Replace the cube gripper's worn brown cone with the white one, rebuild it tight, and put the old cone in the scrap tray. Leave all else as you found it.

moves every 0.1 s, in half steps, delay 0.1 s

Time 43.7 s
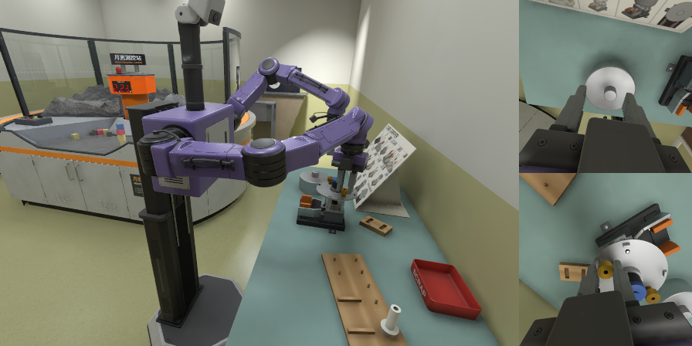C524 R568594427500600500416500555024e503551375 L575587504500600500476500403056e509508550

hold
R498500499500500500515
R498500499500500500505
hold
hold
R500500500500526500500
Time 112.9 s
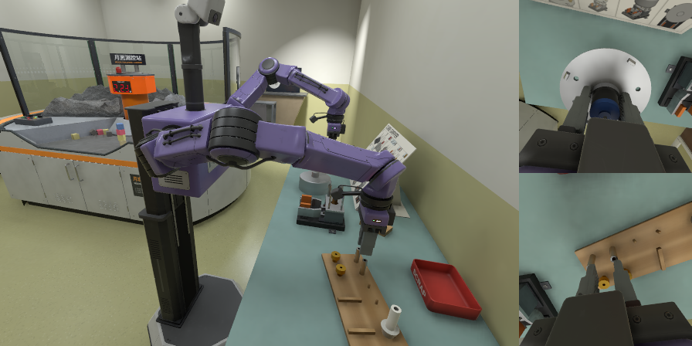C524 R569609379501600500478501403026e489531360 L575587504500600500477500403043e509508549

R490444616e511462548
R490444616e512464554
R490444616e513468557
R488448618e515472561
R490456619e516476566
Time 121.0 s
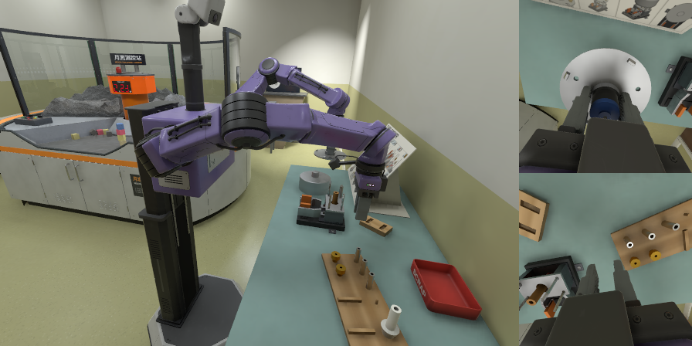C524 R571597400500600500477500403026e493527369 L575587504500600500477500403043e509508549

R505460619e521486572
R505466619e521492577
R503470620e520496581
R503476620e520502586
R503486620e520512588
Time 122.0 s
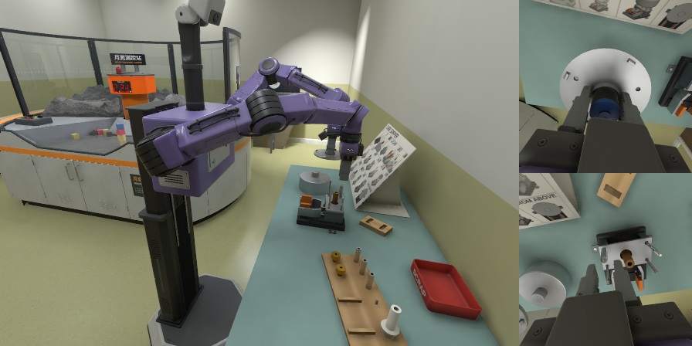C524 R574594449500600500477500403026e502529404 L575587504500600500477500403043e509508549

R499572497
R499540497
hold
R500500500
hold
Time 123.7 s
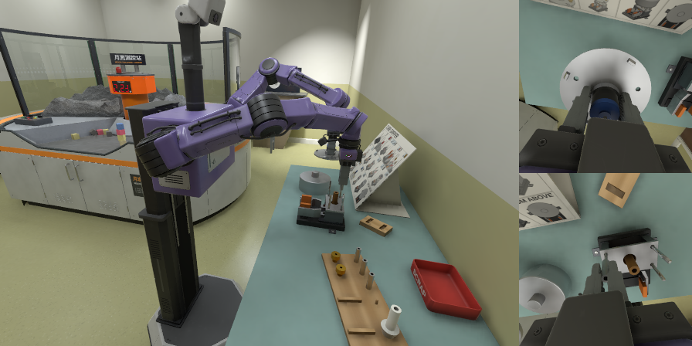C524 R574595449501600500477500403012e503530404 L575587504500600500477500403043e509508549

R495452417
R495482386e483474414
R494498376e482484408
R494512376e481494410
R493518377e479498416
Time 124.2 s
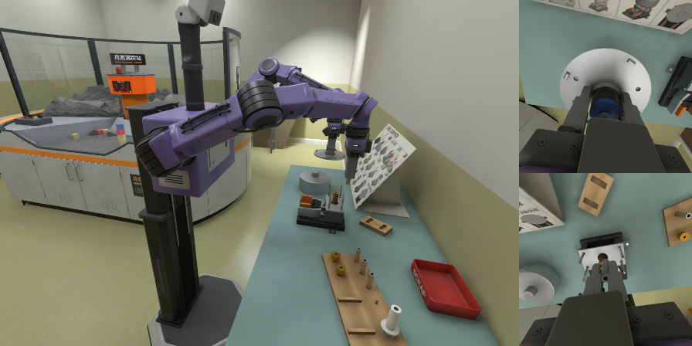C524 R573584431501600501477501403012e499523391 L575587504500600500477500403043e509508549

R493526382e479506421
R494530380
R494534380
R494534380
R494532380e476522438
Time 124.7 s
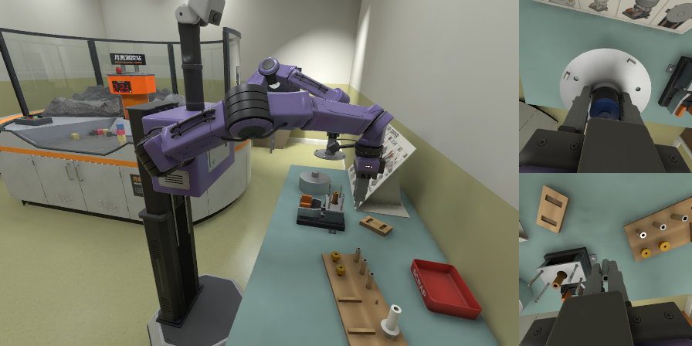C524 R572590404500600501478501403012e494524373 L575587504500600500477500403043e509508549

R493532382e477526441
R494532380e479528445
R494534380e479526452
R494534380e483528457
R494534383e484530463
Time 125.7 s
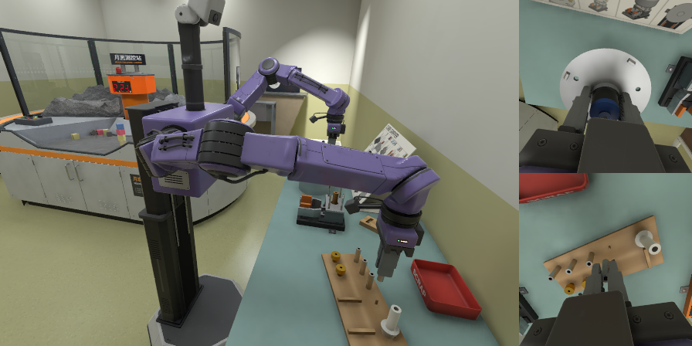C524 R569605352500600501478501403012e486537353 L575587504500600500477500403043e509508549

hold
hold
hold
hold
R500526500
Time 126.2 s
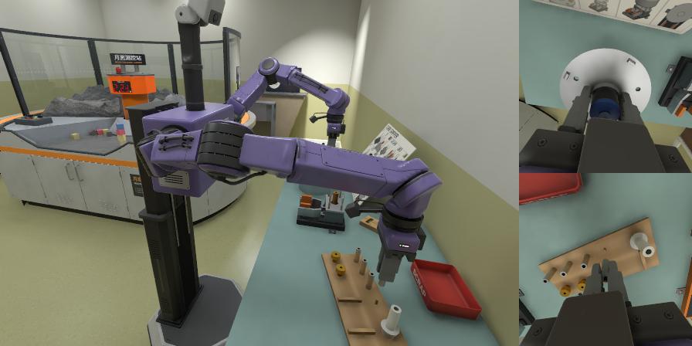C524 R569605350500600500477500403012e486537353 L575587504500600500477500403043e509508549

R501550503
R499566502
R500564500
R500552500
R499538502
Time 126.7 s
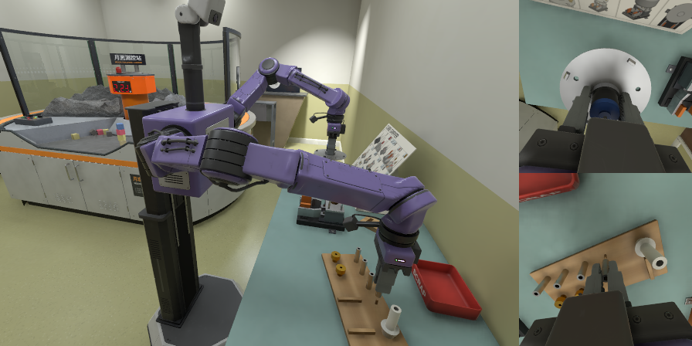C524 R569617351500600500478500403012e488542353 L575587504500600500477500403043e509508549

R499520502
hold
hold
R498500499500500500515
R498500499500500500514
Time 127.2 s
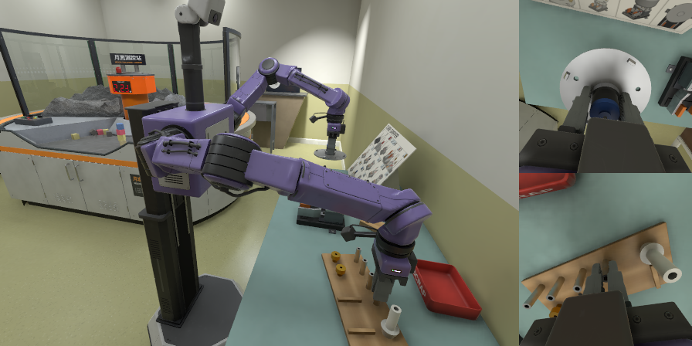C524 R569620351500600500477500403012e488543353 L575587504500600500477500403043e509508549

hold
hold
R500494500
R500468500
R500440500e491480496
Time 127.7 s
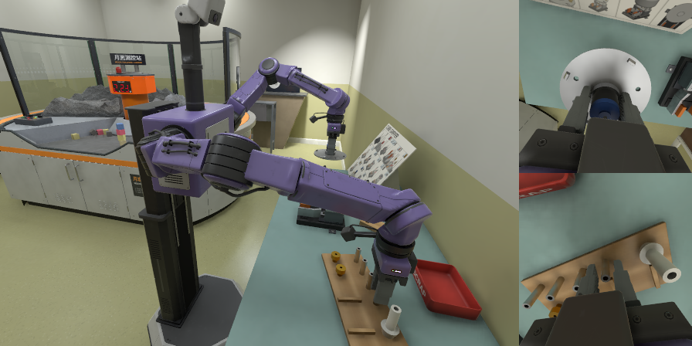C524 R569619351500600500478500403026e488542353 L575587504500600500477500403043e509508549

R498418499
R497416508500496500540
R495430543500478500540
R495450583500458500533
R496464610500444500500e503478514
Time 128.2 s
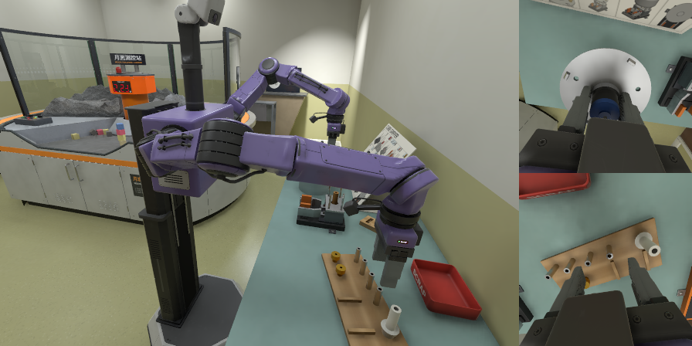C524 R569604355501600500485500401077e485536353 L575587504500600500477500403043e509508549

R496468620499438502500e507484519
R495470622499438502500
R494472624500438500500
R493472621502438501500
R493472621502438501500e523490537
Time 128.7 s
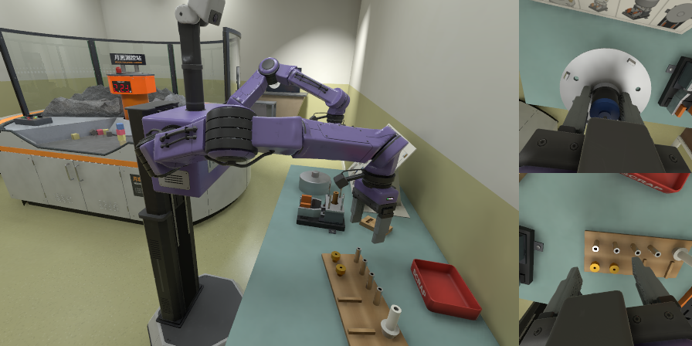C524 R568597382500600500533500405076e487531358 L575587504500600500477500403043e509508549

R493472621500438500500e525492541
R494474624500438500500e528496545
R494474624500438500500e529496551
R493474621500438500500e530498556
R493476621500438500500e529500561
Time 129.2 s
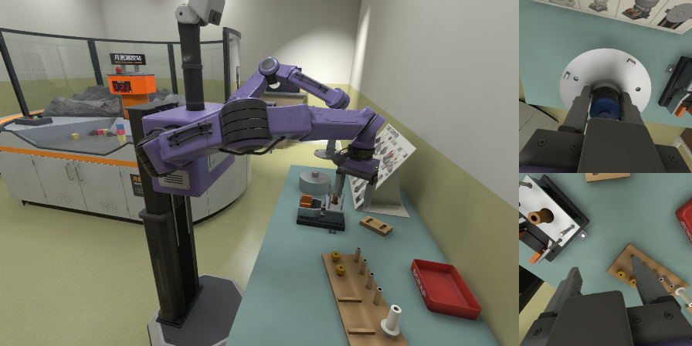C524 R567591410500600500574500432076e493529368 L575587504500600500477500403043e509508549

R493480621500438500500e530504566
R495496619500440500500e529512568
R494516609501444498500e530522563
R496544574501462498500
R499568538
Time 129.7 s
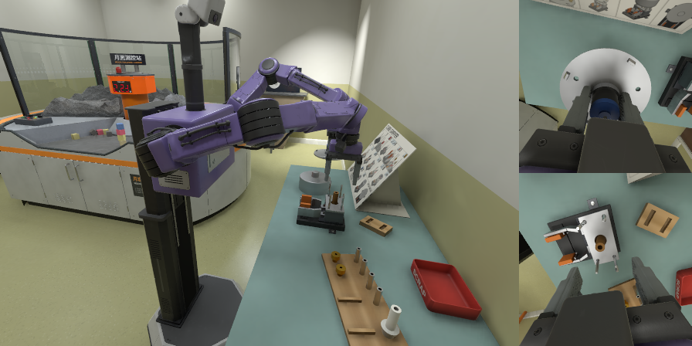C524 R566590436500600499596500473076e500531382 L575587504500600500477500403043e509508549

R501584510
R500588500
R499588497e512544493
R498582499e512544496
R498556499
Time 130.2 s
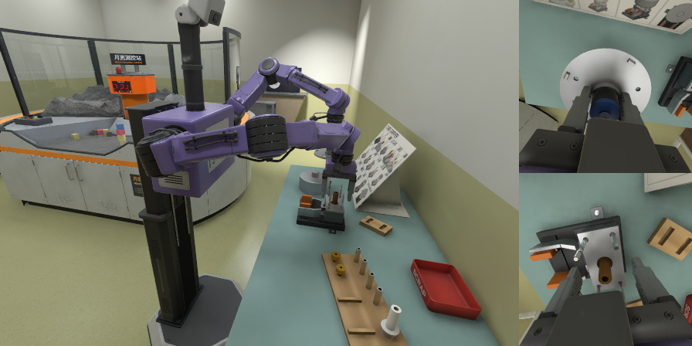C524 R566609439500600500597500477076e504539385 L575587504500600500477500403043e509508549

R498526499500500500500
hold
hold
hold
R500500500500500500460
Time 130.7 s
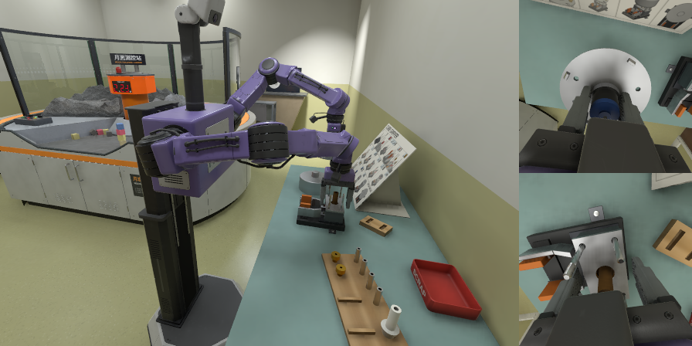C524 R566614439500600500597500477076e504543384 L575587504500600500477500403043e509508549

R500500500500500500460
R500500500500500500460
R500500500500500500490
R500500500500500500490
R500500500500500500490
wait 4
R498468499
R498436499
R500412500
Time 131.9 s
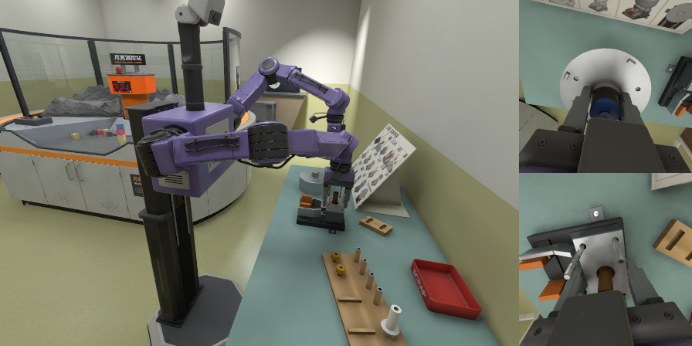C524 R566613439500600500597500477060e504542384 L575587504500600500477500403043e509508549

R498406499e490464501
R500408500
R498412492
R495434458500498500500
R489460420500494500500
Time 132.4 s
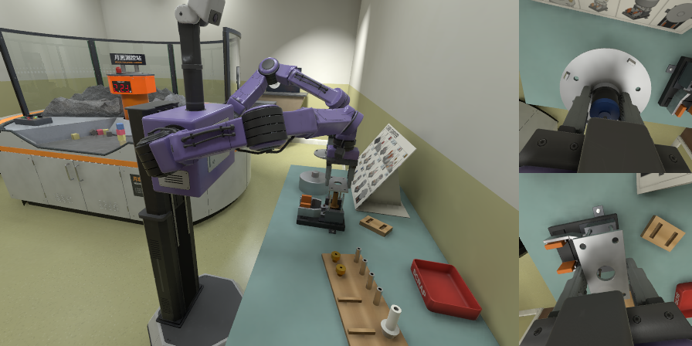C524 R566593439500600500597500477060e502533385 L575587504500600500477500403043e509508549

R484490391502492501500e469500414
R484508381502492501500e467512410
R483520378499492502500e464520413
R484522381499492502500
R484522383499492502500
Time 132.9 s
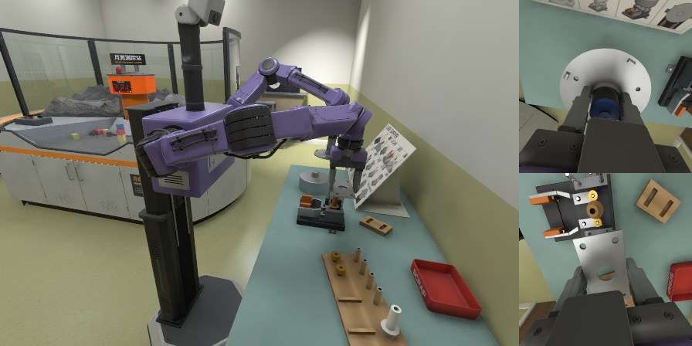C524 R563590416501600501598500482060e495532367 L575587503500600500477500403043e509508549

R484522383500492500500
R484522381500492500500e454524433
R484524381500492500500e455528438
R484524381499492502500e459532446
R485522382497492501500
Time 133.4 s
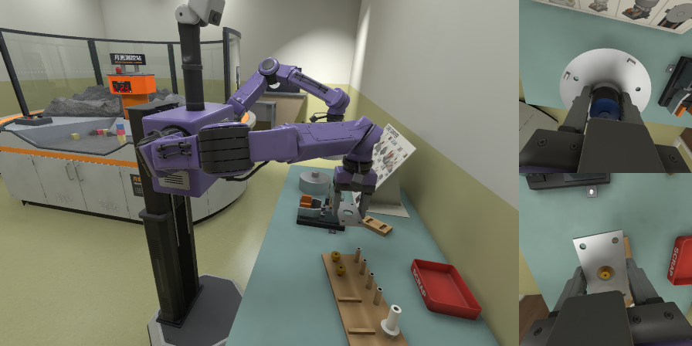C524 R560595390500600501599500489060e484537352 L575587504500600500477500403043e509508549

R484520383498492499500
R485520382498492499500
R484522381500492500500
R483524382500492500500e467526470
R484526383500492500500e469528474
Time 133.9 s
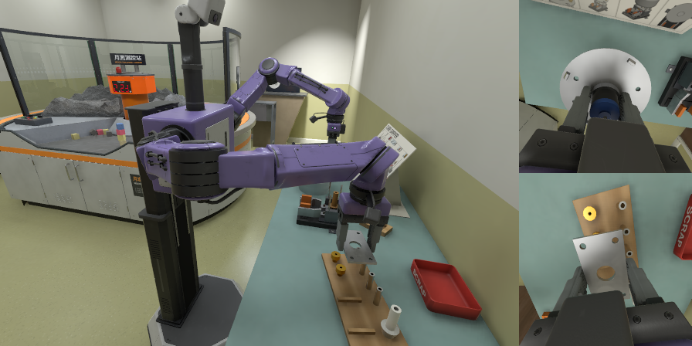C524 R556600363500600500600500495060e475542342 L575587504500600500477500403043e509508549

R486528392e473526479
R490520426498496499500
hold
hold
R499498502
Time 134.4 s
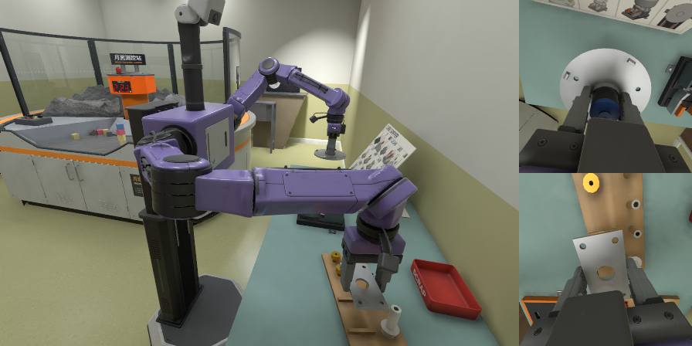C524 R554606343500600501600500500060e469547338 L575587503500600500477500403043e509508549

hold
R500504500
R500524500
R500548500499500502500
R499564502
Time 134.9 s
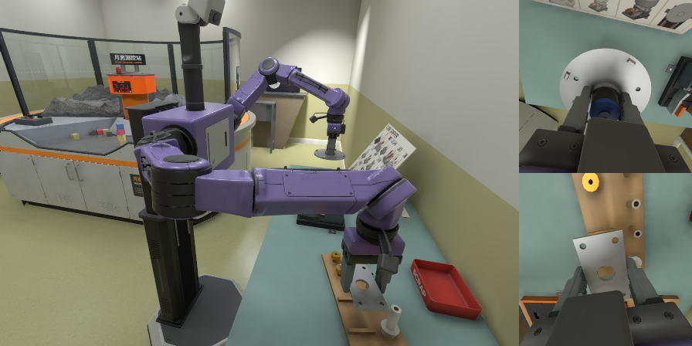C524 R554607343501600500600499500060e470548338 L575587504500600500477500403043e509508549

R499568502
R499562502
R500556500e504526501
R499544502
R500534500
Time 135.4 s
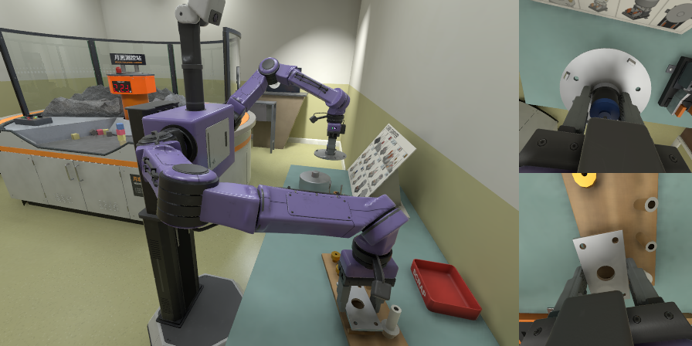C524 R554621343499600500600501500060e471552338 L575587504500600500477500403043e509508549

R500518500
hold
hold
R497502501500500500516
hold
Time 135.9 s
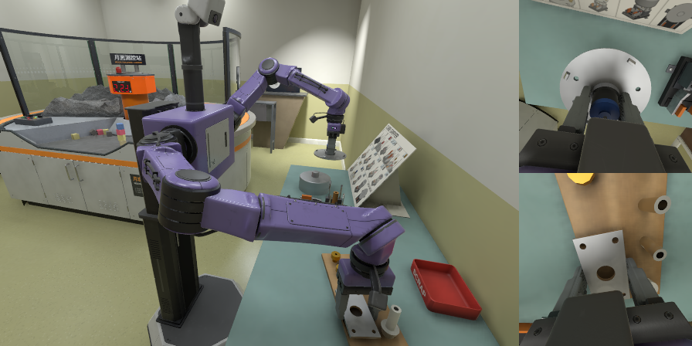C524 R554626343500600500600500500060e471554338 L575587504500600500477500403043e509508549

hold
hold
R500492500
R500458500
R500418500
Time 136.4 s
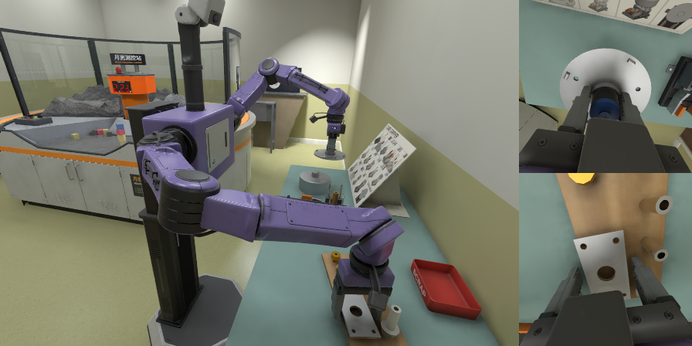C524 R554625343500600500600500500076e471554338 L575587504500600500477500403043e509508549

R500390500
R500388507500504500460e496462502
R503412543500522500460e509466508
R509442583499544502479e519466518
R512462614499560502500e531464526
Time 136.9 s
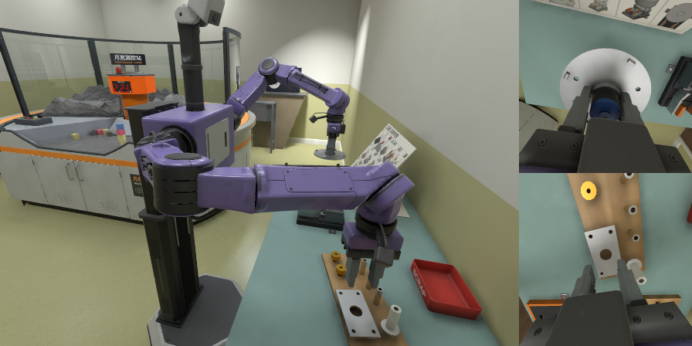C524 R554604347501600500600499492034e470547338 L575587504500600500477500403043e509508549

R514472625502566501500e536464532
R513474627502568501500e538462537
R514476625502568501500e542462545
R513474624500568500500e543460551
R513476624500566500500e542460555
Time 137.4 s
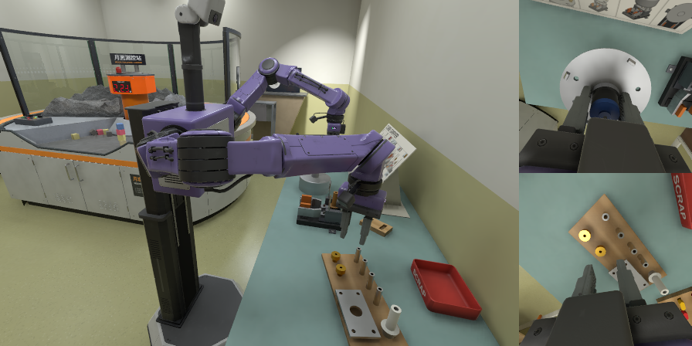C524 R558598375499600499582500443034e478538346 L575587504500600500477500403043e509508549

R513474627501566498500e542456562
R514476625501566498500e542458570
R514476625503568499500e541460576
R513478624502568501500e541464583
R513484627502566501500e539470589
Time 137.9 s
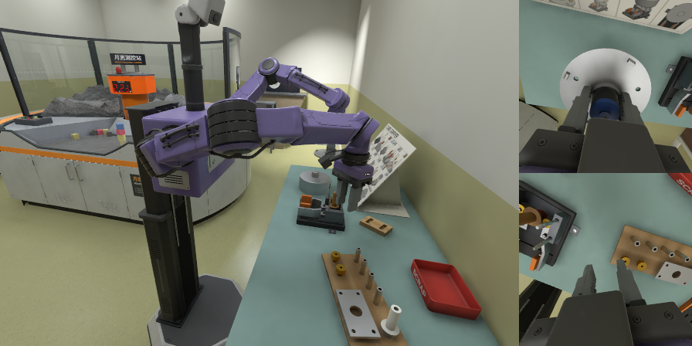C524 R562592404500600500543500410034e488529360 L575587504500600500477500403043e509508549

R513490627501566498500e537476592
R513498627501568498500e532482599
R514506623501568498500e530490599
R510532600501556498500e526504583
R507558572501540498500e525518560
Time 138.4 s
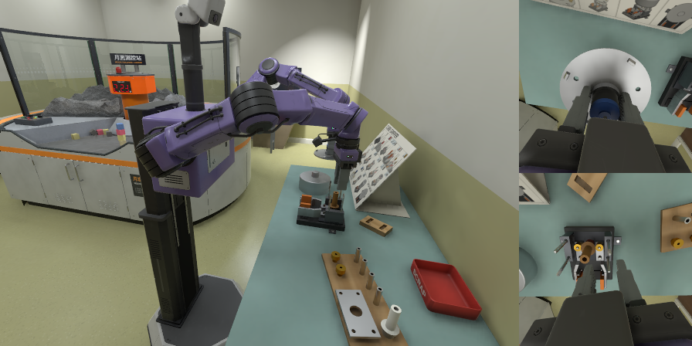C524 R565591432499600500491500400034e497523382 L575587504500600500477500403043e509508549

R503580538501522498500e522530532
R503582514e518534512
R500560500e513526499
hold
hold
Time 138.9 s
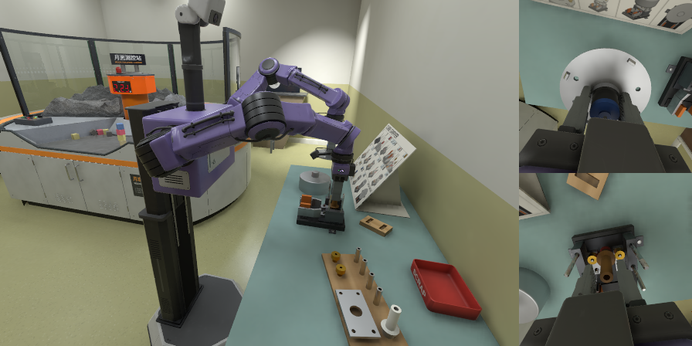C524 R566607439500600500477500403034e501529391 L575587504500600500477500403043e509508549

hold
hold
R498500499500500500466
hold
hold
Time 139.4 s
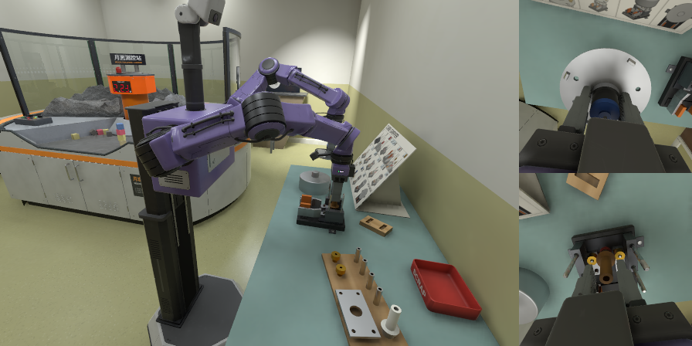C524 R566607439500600500478500403020e501529390 L575587504500600500477500403043e509508549

hold
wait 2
R500474500
R500446500
R500426500
R497422498
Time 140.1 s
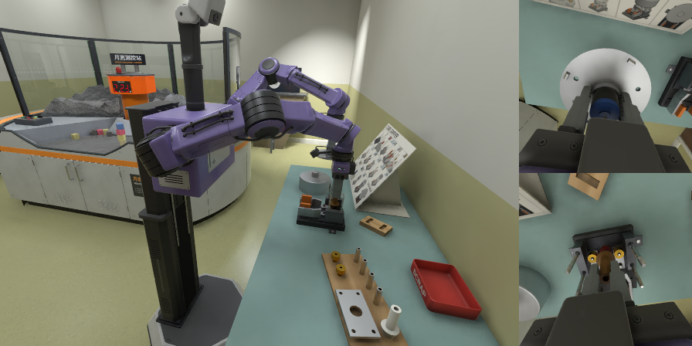C524 R566603439500600500478500403017e501527390 L576587504500600500477500403043e509508549

R490412483e478466485
R479406464e469458467
R460424434e458456438
R447454411e448460417
R438494398e447476404
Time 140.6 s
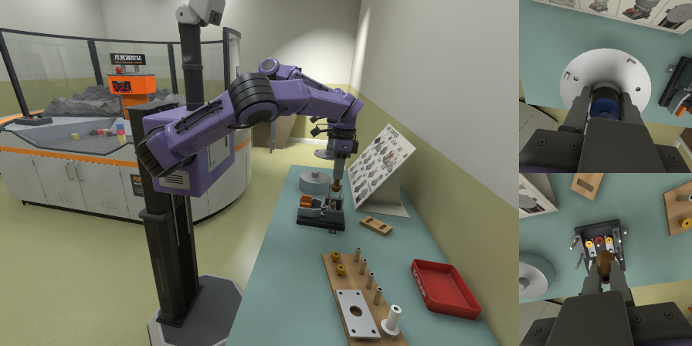C524 R563584434501600500478500403017e494518385 L576587504500600500477500403043e509508549

R438524395e447492404
R437546400e449506408
R439558404e448514412
R441562405e450522416
R441564405
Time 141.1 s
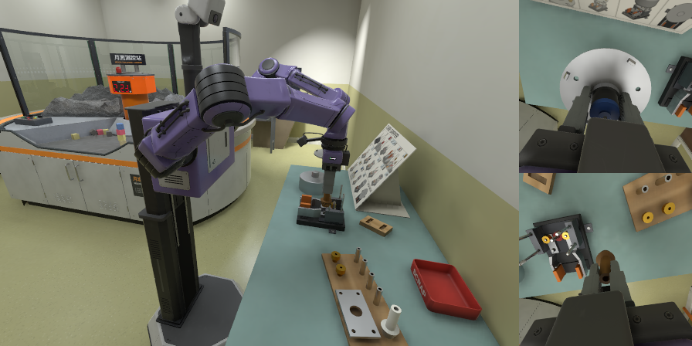C524 R549588411501600500477500403017e482516363 L575587504500600500477500403043e509508549

R441564405
R442564408
R442564408e438540432
R445560413e439546437
R461540440
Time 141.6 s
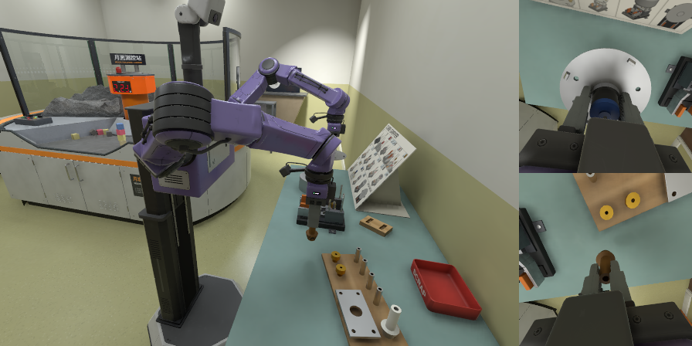C524 R535605388500600500478501403017e465525343 L575587504500600500477500403043e509508549

hold
hold
hold
hold
hold
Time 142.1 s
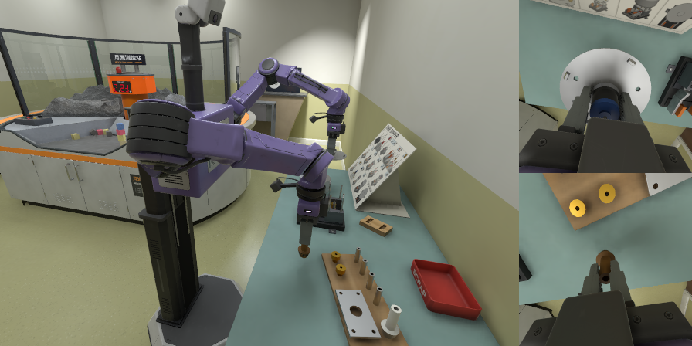C524 R531608383500600500478500403017e463527341 L575587504500600500477500403043e509508549

R499522497
R499544497
R498550499
R500540500
R497522501
